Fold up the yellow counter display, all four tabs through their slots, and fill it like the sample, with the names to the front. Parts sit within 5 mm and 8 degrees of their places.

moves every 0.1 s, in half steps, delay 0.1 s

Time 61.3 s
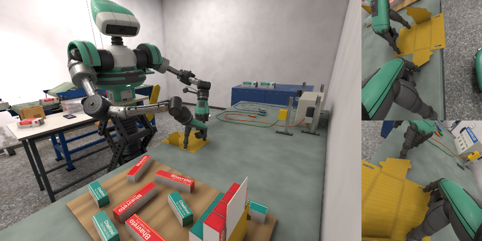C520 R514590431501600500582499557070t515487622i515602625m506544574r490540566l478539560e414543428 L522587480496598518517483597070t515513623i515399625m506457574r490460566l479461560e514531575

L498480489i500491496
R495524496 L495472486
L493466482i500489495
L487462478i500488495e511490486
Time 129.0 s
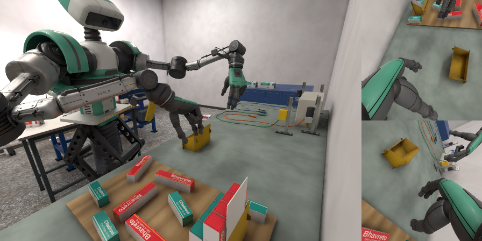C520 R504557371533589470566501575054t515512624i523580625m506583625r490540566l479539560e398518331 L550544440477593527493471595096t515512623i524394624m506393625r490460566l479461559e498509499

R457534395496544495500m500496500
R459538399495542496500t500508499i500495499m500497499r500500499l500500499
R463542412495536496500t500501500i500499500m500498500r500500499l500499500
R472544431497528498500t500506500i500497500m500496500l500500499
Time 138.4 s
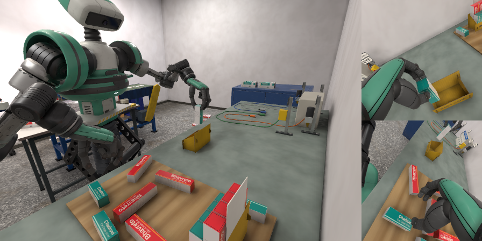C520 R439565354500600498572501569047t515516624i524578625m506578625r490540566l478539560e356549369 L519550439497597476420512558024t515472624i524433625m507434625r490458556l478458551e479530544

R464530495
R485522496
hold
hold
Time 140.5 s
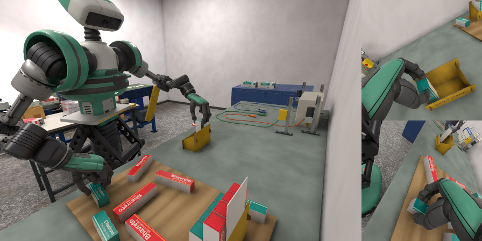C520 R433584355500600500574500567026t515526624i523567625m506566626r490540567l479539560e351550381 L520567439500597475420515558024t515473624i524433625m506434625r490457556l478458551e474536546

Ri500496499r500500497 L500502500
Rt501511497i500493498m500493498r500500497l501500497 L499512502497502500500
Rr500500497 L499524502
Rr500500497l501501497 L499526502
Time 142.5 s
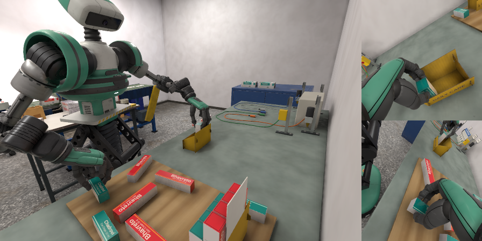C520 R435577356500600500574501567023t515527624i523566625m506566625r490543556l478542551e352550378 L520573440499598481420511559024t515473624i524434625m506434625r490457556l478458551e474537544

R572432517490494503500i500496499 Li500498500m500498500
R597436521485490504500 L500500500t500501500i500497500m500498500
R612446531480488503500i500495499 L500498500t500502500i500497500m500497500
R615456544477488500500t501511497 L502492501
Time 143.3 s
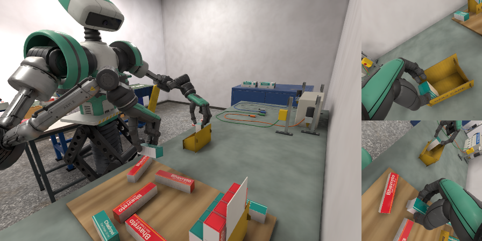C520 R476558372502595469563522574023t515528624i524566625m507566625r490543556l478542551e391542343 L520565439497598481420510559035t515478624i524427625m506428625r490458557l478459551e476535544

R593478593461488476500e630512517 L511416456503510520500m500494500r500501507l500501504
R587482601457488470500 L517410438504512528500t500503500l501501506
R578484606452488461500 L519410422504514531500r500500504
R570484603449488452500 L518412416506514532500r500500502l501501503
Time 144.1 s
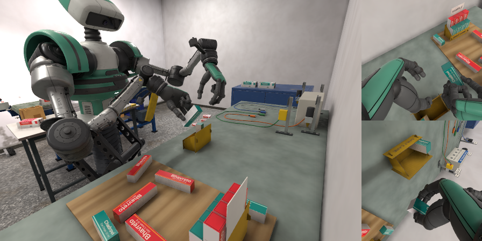C520 R506549403546550426569532565023t515528624i524566625m507566625r490543556l478542551e428546357 L524533410454588492437474573047t515484624i524422625m506422625r490459566l479461559e496518501

R521492518493496490500 L498482446502510524500
L492502467502508517500
L494506485501504508500
hold
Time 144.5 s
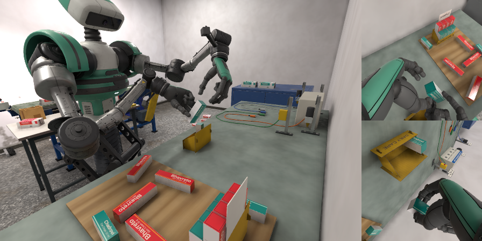C520 R509548406549545425570531565023t515528624i524566625m507566625r490543556l478542551e430546359 L523531401442581497446464576048t515484624i524422625m506422625r490459566l479461559e496512489

L500500500
hold
hold
hold
hold
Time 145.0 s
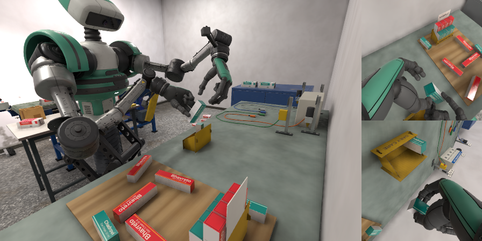C520 R508548406549545426570531565023t515528624i524566625m507566625r490543556l478542551e430546359 L523531401442581496446465576048t515484624i524422625m506422625r490459566l479461559e496512489

L502500501
hold
Rt502511497m499494498
hold
hold
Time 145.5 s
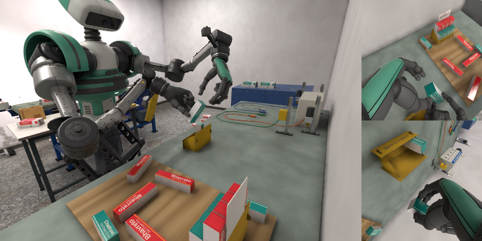C520 R508548406549545426570531565023t515528624i524566625m506566625r490543556l478542551e430546359 L523531402442581496446465576048t515484624i524422625m506422625r490459566l479461559e496512489

L493510500496500505500
L484522501496500509500
L480530500497500508500
L480528500t500497500i500503500m500502500
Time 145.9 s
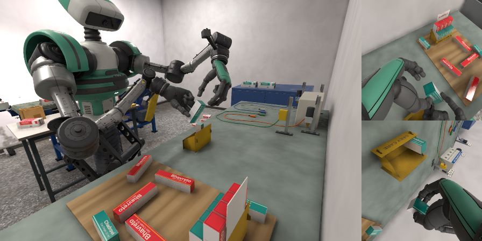C520 R508548406549545426570531565023t516528624i524566625m506566625r490543556l478542551e430546359 L521534401439579495447464577048t515484624i524422625m506422625r490459566l479461559e495516490

L483524500t500492500i500509500m500508500
L487516500t500488500i500512500m500512500
L493508500t500492500i500508500m500508500
Li499502499m500501499r500500499
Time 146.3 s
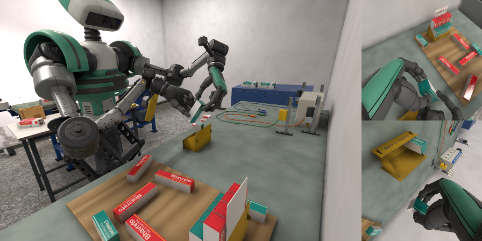C520 R508548406549545426570531565023t516528624i524566625m506566625r490543556l478542551e430546359 L518538401439579494447464577030t515476624i524431626m506431625r490459566l479461559e494519491

Lt501493498i499503499m500502499r500500497l500500498
Lt501490498i499505499m500503499
Lr500500497l501500497
Lt500491498i500506499m500504499r500500497
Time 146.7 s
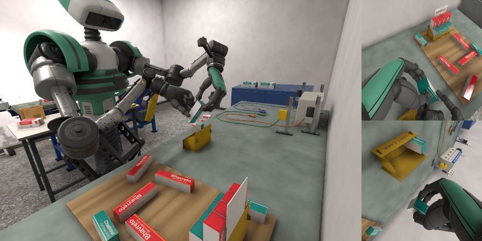C520 R509548406549545426570531565023t516528624i524566625m506566625r490543556l478542551e430546359 L518538401439579495447464577025t515473624i523433625m506433624r490459563l479461558e494519491

Li500507499m500504499l501499498
Rt500508499i499496499m500496499 Lt501490498r500500497l500500498
Rt500503500i500498500m500499500 Lm500504499l500500498
R499498502t500499500i500501500m500501500 Lr500500497l500500498
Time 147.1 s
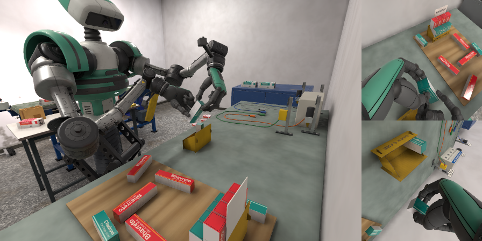C520 R508548406549545426570531565024t516527624i524566625m506566626r490543556l478542551e430546359 L518538401439579494447464577024t515473624i524434626m506433624r490459560l479460555e494519491

Ri500501500m500501500
R496496505t500498500i500502500m500502500 Li499506498r500499497l500499498
R493494510t500498500i500502500m500502500
R490490517t500494500i500506500m500506500r500499501l500499501
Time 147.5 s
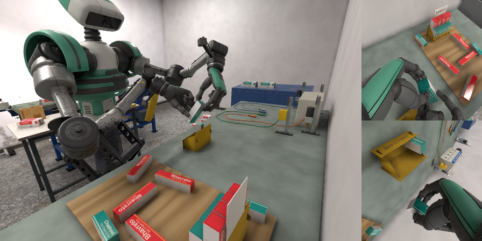C520 R508548406549545426570531565028t516525624i524568626m506568626r490543556l478542551e430546359 L518538401439579494447464577024t515473624i524434625m506434625r490459557l479460552e494519491

R482484527t500490500i500510500m500510500r500499502 Lr499499499l500499499
R472480537t500492500r500498506l501498505 L500496500
R457500540499502502500r500499504l501499504 L504482501
R446524529498504506500m500502499r500497504 L508464499
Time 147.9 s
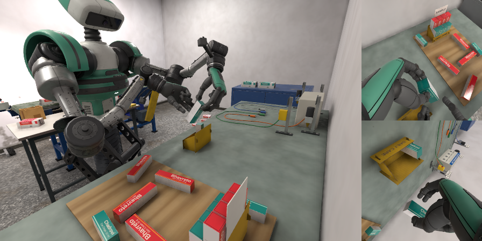C520 R504545412549545426570531565046t515517624i524578626m506577626r490541560l478540554e433547364 L518538401439579495447464577024t515473624i524434625m506434625r490458556l478459551e494518491

R454540478496508522500r500498503l500500502 L514440498e510458487
R470540420494512538500r500499503 L516424502e511448488
R482534381499514544500t499500500l500500502 L506418522499498494500e512460517
R486524372507512540500l500500502 L491432546498496489500e513482552
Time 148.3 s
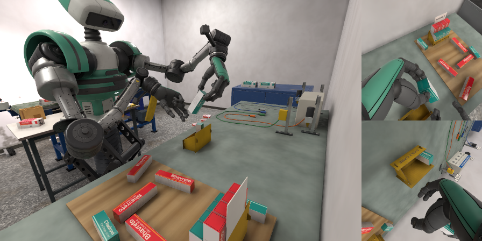C520 R495553404536551422567545560048t516516624i524579626m506578625r490539564l478540557e427548359 L521525402439579494447465577024t515473624i524434625m506434625r490458556l478459551e496510490

R496514382515510534500r500501502 L474480561495488476500
R510512397520508530500l500500502 L462532561494482465500
R528510403525508526500 L454568558494480458500
R556512399532506524500 L452588554493478452500
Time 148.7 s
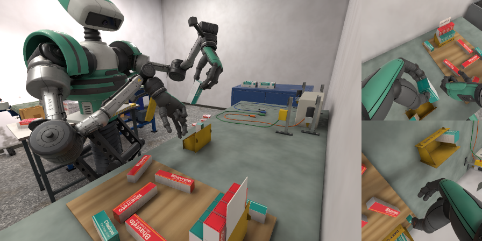C520 R494557381517566427558553561048t515516624i524579626m506579625r490540566l478540559e419543349 L516524413457589486434479572024t515473624i524434625m506434625r490458556l478459551e496518511

R579512394540504520500 L454600545493478452500
R589512395545502514500 L460594533493482460500
R594514398548502506500l501499500 L472578521494488471500
R596518399548502499500 L484560511497492480500
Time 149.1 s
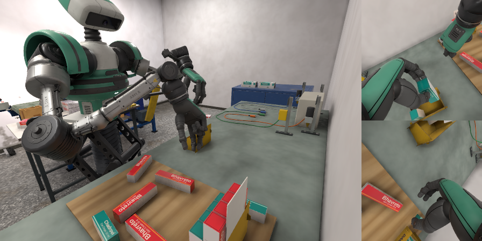C520 R509561360505585448554541573048t515516624i524579626m506579625r490540566l478540559e424539348 L509543421489597477421505562024t515473624i524434625m506434625r490458556l478459551e488530528

R591520406546502495500 L492542504500494487500
R579524419542502491500 L497522500
R564526438532502491500
R544530461
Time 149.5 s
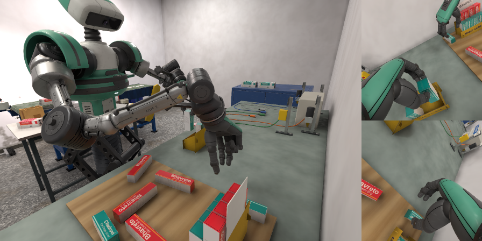C520 R527566343507597478557514581048t515516624i524579626m506579625r490540566l479539559e436532351 L508551422497597476420512559024t515473624i524434625m506434625r490458556l478459551e485532530

R526526479
R512516494
R504504498498500499500
hold
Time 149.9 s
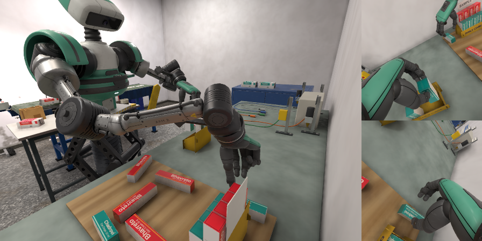C520 R532570339508598482557511582048t515516624i524579626m506579625r490540566l479539559e440530353 L508551422497597476420512559024t515473624i524434625m506434625r490458556l478459551e486532530

hold
R500514497 L502504504497498500500
R502530494 L502510507494496501500t502490498r500499499
R503544490 L502516507
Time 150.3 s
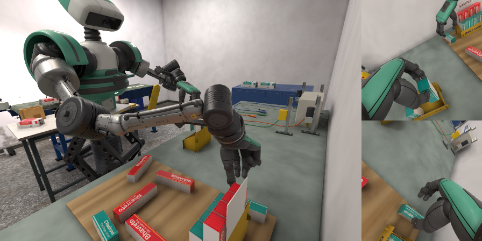C520 R532572338508598482557510582048t515516624i524579626m506579625r490540566l479539559e440531353 L508551422497597475420512558024t515473624i524434625m506434625r490458556l478459551e485533531

R506546489498500499500 L500520503
R504544488 L502538501499500502500
R504538491t500503500i500496499m500498500 L500556500
R502526494t500508500i500491499m500492500 L499564502e484514511
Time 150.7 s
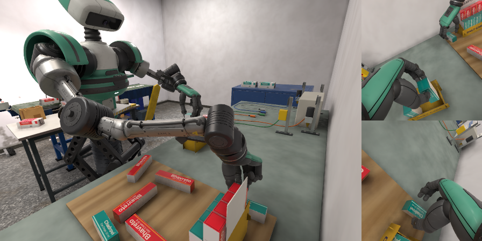C520 R532581336508598481557511582048t515516624i524579626m506579625r490540566l479539559e442531355 L508557423496596474419513557024t515473624i524434625m506434625r490457556l478459551e482536533

R502516497t500512500i500488500m500488500 L499560502
R501506498t500510500i500490500m500489500 L499538502
R500502500t501503499i499499500m500499500
Rt501507498i499497499m500498499r500500497l500501498 L500500500
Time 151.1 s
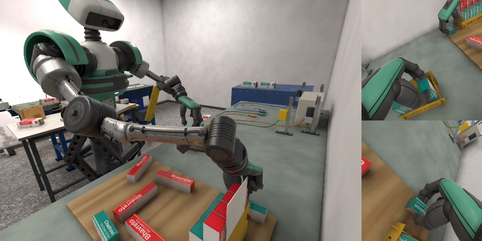C520 R533585336509598481557511582026t515526625i524567625m506567625r490540566l479539559e442531356 L508567423496596474419513557024t515473624i524434625m506434625r490457556l478459551e480537534

Rt501511497i499496499m500497498l501500497
Rr500500497
Ri499494499m500496499r500500497l501500497
Rr500500497
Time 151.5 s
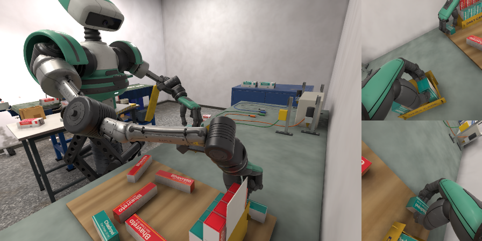C520 R533585335509598481557511582024t515528623i524568625m506568624r490540563l479539557e442531356 L508567423496596474419513557024t515473624i524434625m506434625r490457556l478459551e480537534

Rr500500497l500500498
Rm500496499r500500497l500500498 L500500500
L500510500500500507500
Rt501509498r500501498l500501498 L500518500498500513500
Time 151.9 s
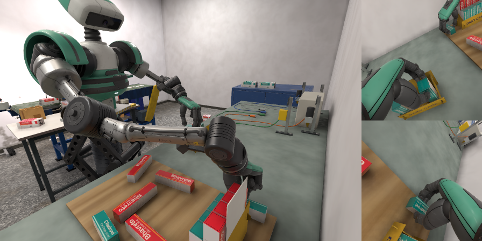C520 R533585335509598481557511582024t515528624i523567625m507567625r491540559l479539554e442531356 L508568423496596474419512557024t515473624i524434625m506434625r490457556l478459551e480537534

L500520500499498512500
L498516499
Rr499501499l500501499 L497512500
R500496500 L497508500t501492498i499504499m500503499
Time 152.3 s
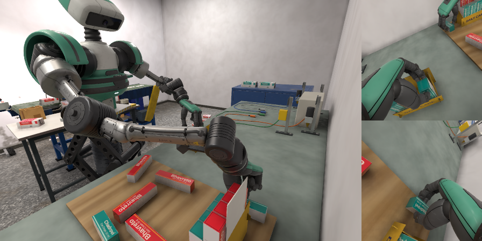C520 R533585336509598481557511582024t515528624i523567625m507567625r491541558l479540552e442531356 L508572423490596473418507557024t515473624i524434625m506434624r490457556l478459551e479539534

R499482502 Lt500497500i500501500m500501500
R500464507r500501499l500501499 Lt500501500i500499500m500499500
R496446519501504498500 L500498500t500501500i500499500m500498500
R492434537505510496500 Lt500502500i500498500m500498500
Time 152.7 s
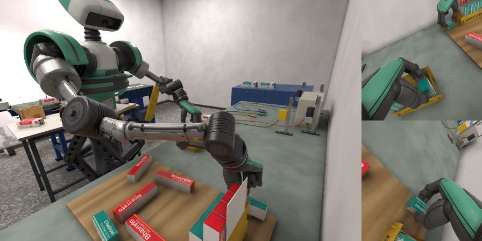C520 R533580336509598481557511581024t515528624i523567625m507567625r490542557l478542551e441531354 L507572423490596473418507556026t515474625i524433625m506433625r490457556l478459551e479539534

R490430560511522488500 L500494500t500502500i500497500m500497500
R487430580518534483500 L500490500t500503500i500497500m500497500
R481436596521542478500 L499476502
R480442603524546475500e435568524 L499460502497500500500m500498500
